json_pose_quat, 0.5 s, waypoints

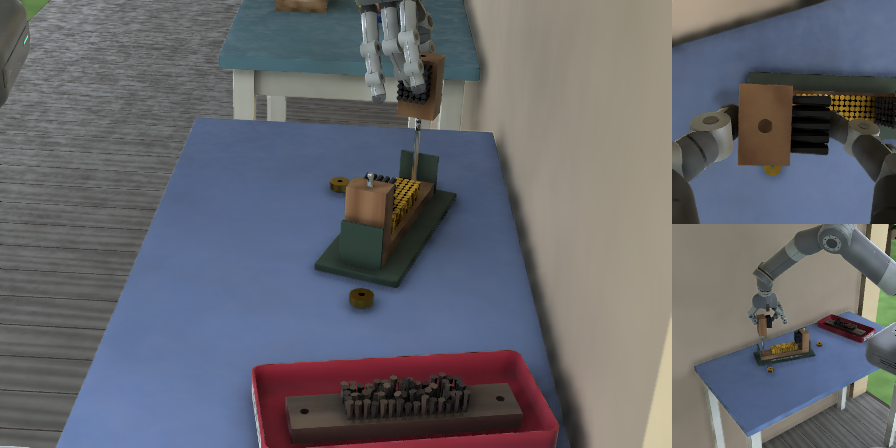R 710 168 227, 33 -21 -92, -47 -88 3, 59, tips 0 -42 176, 30 94 176, 0 40 178, -30 95 176. Camera 414 -1291 729, 11 88 -46, 99 -11 4
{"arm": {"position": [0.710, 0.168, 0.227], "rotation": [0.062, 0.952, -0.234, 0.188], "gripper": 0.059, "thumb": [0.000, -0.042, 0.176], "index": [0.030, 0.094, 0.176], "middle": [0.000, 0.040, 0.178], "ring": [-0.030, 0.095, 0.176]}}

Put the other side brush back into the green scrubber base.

{"arm": {"position": [0.711, 0.167, 0.197], "rotation": [0.061, 0.952, -0.234, 0.190], "gripper": 0.044, "thumb": [0.000, -0.022, 0.171], "index": [0.030, 0.095, 0.176], "middle": [0.000, 0.009, 0.169], "ring": [-0.030, 0.095, 0.177]}}
